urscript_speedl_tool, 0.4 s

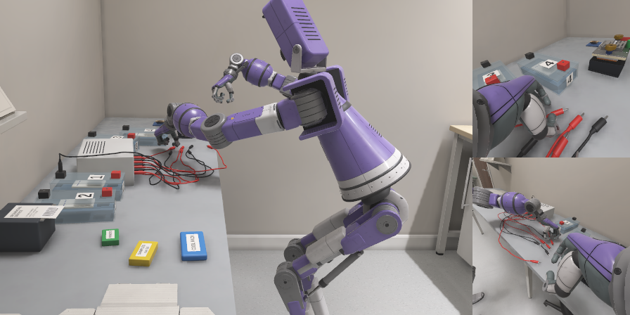R -39 345 2093, 19 91 -36, -88 0 -48, 10, tips 17 29 107, 18 65 108, 7 44 74, -10 40 66. L -255 501 1917, 20 91 36, 88 0 -48, 11, tips 17 -29 106, 17 -65 107, 7 -44 74, -10 -40 66. Base. Camera 518, 1 27 96, 100 -4 0

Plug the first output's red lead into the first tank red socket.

speedl(in_tool([0.000, 0.000, 0.000, 0.00, 0.00, 0.00]), a=5) # right
rq_move(229) # right
set_thumb([0.000, 0.000, 0.000]) # right
set_index([0.000, 0.000, 0.000]) # right
set_middle([0.000, 0.000, 0.000]) # right
set_ring([0.000, 0.000, 0.000]) # right
speedl(in_tool([-0.003, 0.001, 0.048, 0.00, 0.00, 0.00]), a=5) # left
rq_move(226) # left
set_thumb([0.000, 0.000, 0.000]) # left
set_index([0.000, 0.000, 0.000]) # left
set_middle([0.000, 0.000, 0.000]) # left
set_ring([0.000, 0.000, 0.000]) # left
set_base([0.000, 0.000, 0.000])
